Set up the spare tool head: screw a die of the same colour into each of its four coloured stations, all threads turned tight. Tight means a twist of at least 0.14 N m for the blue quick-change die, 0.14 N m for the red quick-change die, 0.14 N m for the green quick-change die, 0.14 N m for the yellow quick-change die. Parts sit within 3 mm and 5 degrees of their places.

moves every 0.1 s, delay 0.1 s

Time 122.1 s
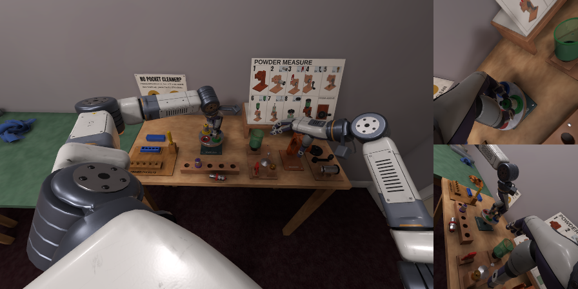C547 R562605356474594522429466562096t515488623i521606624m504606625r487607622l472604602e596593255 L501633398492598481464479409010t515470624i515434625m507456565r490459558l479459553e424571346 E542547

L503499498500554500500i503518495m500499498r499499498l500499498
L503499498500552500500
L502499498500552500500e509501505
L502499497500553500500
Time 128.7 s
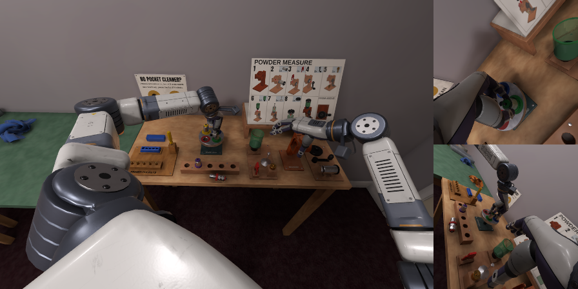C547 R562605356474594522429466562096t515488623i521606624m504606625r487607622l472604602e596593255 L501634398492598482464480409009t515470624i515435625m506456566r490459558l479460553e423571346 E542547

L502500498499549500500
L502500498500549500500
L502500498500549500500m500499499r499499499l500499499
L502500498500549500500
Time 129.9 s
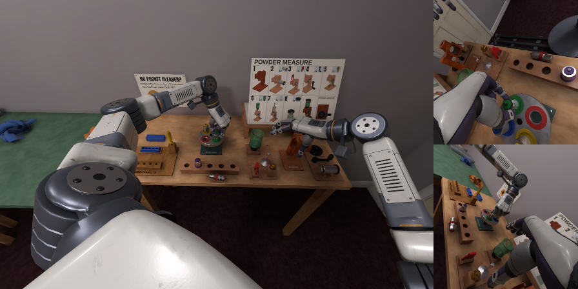C547 R562605356474594522429466562096t515488623i521606624m504606625r487607622l472604602e596593255 L502634398485598513422481560010t516471625i515436625m507455563r490458556l478458550e437575351 E542547

L500500498500516501500
L500500498500516502500e511497504
L500500498500517502500
L499500498500517501500
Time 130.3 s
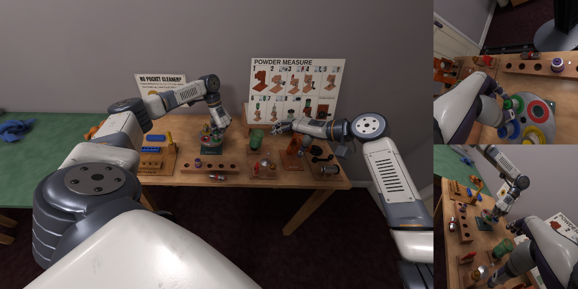C547 R562605356474594522429466562096t515488623i521606624m504606625r487607622l472604602e596593255 L502634398488598516437480575011t518471625i515436625m507455563r490458556l478458550e441575352 E542547

L498500498500517501500
L498500498500516501500t497464484i506532485r500499500
L498500498500510502500
hold
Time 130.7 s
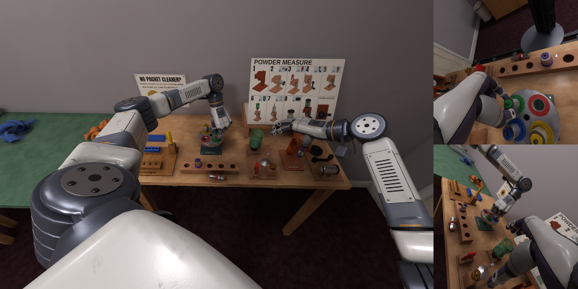C547 R562606356474594522429466562096t515488623i521606624m504606625r487607622l472604602e596593255 L502634398493598518455480587010t521471625i515437625m507455563r490458556l478458550e445575353 E542547

hold
L498500498500507501500
L498500498500514501500t495465484i506533484
L499500498500518501500
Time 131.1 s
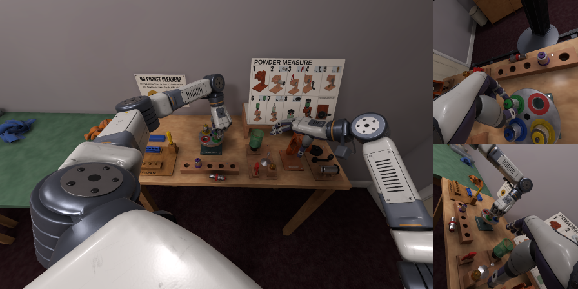C547 R562606356474594522429466562096t515488623i521606624m504606625r487607622l472604602e596593255 L502634397493598519460480590010t521471625i515436625m507455563r490457556l478458550e446575353 E542547

L499500498500517502500
L499500498500511502500t493465484
hold
L499500499500502501500
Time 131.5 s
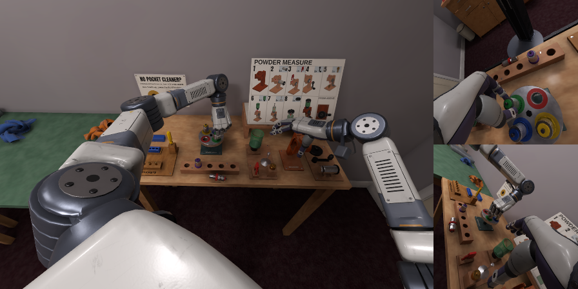C547 R562606356474594522429466562096t515488623i521606624m504606625r487607622l472604602e596593255 L502634397497598519479480596010t522471624i515437625m507455563r490457556l478458550e449575354 E542547

hold
Lt491465484
hold
Lt496482494i503518494
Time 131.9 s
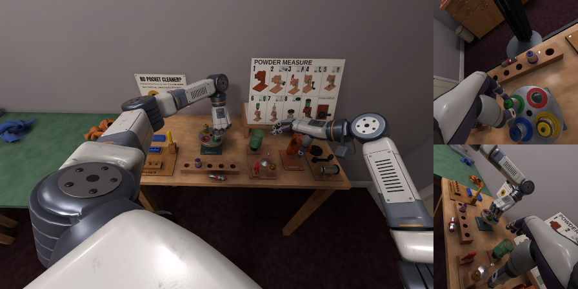C547 R562605356474594522429466562096t515488623i521606624m504606625r487607622l472604602e596593255 L502634397498598519480481596010t521470624i515436625m507455563r490457556l478458550e449575354 E542547

Lt501500500i500501500
L500499499501502502500t500502500i500498500
L503497499502502501500t499502500i500497500
L507495500503502500500
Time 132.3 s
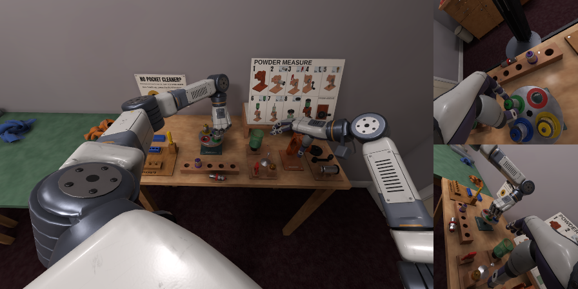C547 R562605356474594522429466562096t515488623i521606624m504606625r487607622l472604602e596593255 L502634397497598520482480596014t523474625i515435626m507455563r490457556l478458550e449575354 E542547

L509493500504503500500i500499500
L511492495505504500500i500501500
L512491488505506500500t498500500i500501500m500501503r500501502l500501502
L509494480506507500500t496500500m500502507r500503504l500501503
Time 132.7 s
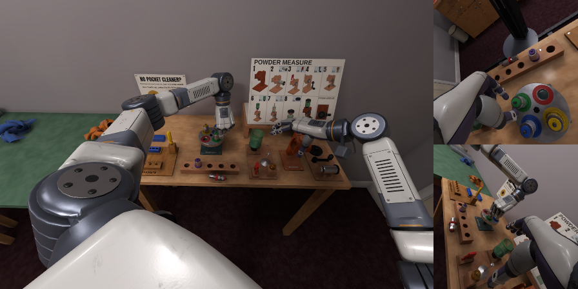C547 R562605356474594522429466562096t515488623i521606624m504606625r487607622l472604602e596593255 L506631396498597526486474596015t521474625i515434625m507455563r490457556l478458550e449574354 E542547

L505500472506507500500t495499500m500500506r500502507l501502506
L497510465506508500500m500500505l501501503e473499494
L490520458506508500500r500500504
L485525455506508501500t499500500m500500502r500500502l500500502
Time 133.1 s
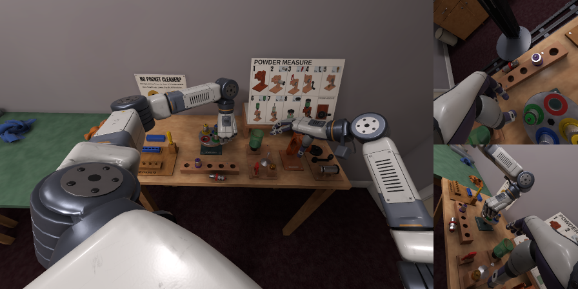C547 R562605356474594522429466562096t515488623i521606624m504606625r487607622l472604602e596593255 L507632385501594534497466594013t516473625i515434625m507456569r490459563l478460556e442574353 E542547

L484526455507508500500t499500500m500500502r500500502
L487522462506508500500m500500502r500500502
L490516471504506500500m500500502l500500502
L495509483502503500500m499500502
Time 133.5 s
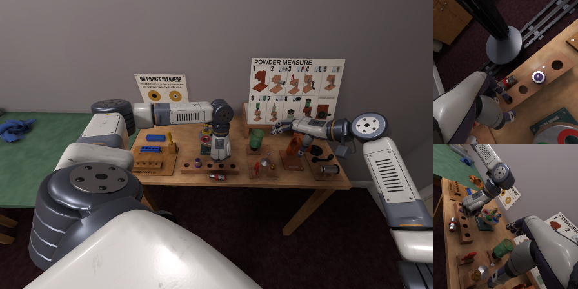C546 R562605356474594522429466562096t515488623i521606624m504606625r487607622l472604602e596593255 L502641369505591542507458590013t516473625i515434625m507456572r490459565l478460557e430574349 E542547

L498505493
Lm500500502
hold
Lm500500501
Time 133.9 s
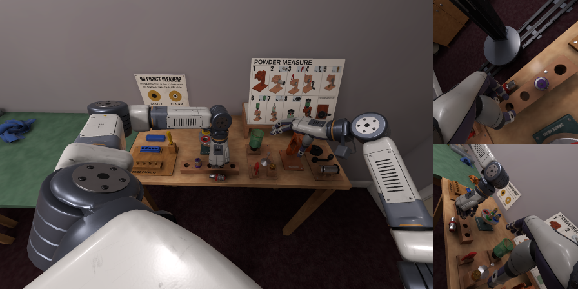C547 R562605356474594522429466562096t515488623i521606624m504606625r487607622l472604602e596593255 L501643366505590543508457590013t515473625i515434625m506456574r490459566l478460559e428574348 E542547

L499500499500501500500
L498503495501502500500
L495507489502503500500
L493512481503504499500
L491515475504505499500
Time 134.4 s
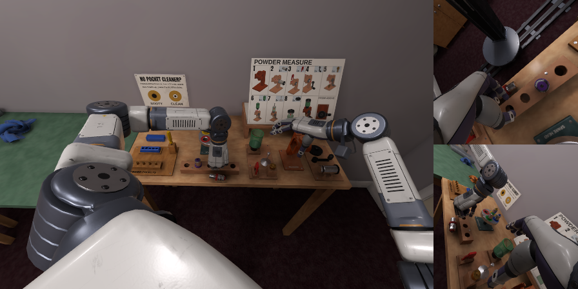C547 R562605356474594522429466562096t515488623i521606624m504606625r487607622l472604602e596593255 L500644364506590544510456589013t515473625i515434625m506457574r490459566l478460559e427574347 E542547

L491518475505505499500
L493519480505505499500
L495520489505504498500
L497519496504503498500
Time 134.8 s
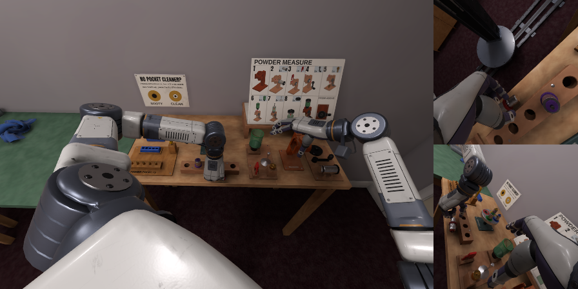C546 R562605356474594522429466562096t515488623i521606624m504606625r487607622l472604602e596593255 L497651355511586549515450585013t515473625i515434625m506457574r490459566l478460559e423575345 E542547

L498515501504502499500
L499511503503502499500
L500506503
hold
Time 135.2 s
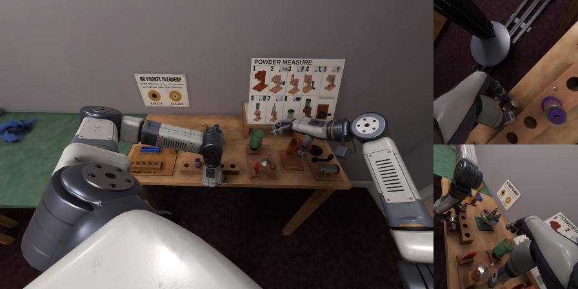C547 R562605356474594522429466562096t515488623i521606624m504606625r487607622l472604602e596593255 L496657355514583553517445582013t515473625i515434625m506457574r490459566l478460559e422576344 E542547

hold
L500500500
hold
Lt499500500
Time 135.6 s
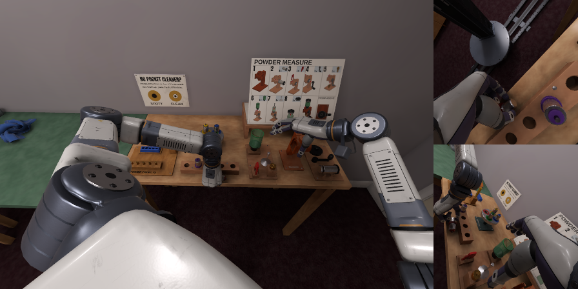C546 R562605356474594522429466562096t515488623i521606624m504606625r487607622l472604602e596593255 L496658355514583554517445581012t515473625i515434625m506457574r490459566l478460559e422576344 E542547

hold
hold
Lt500495500i500505500l501501501
hold
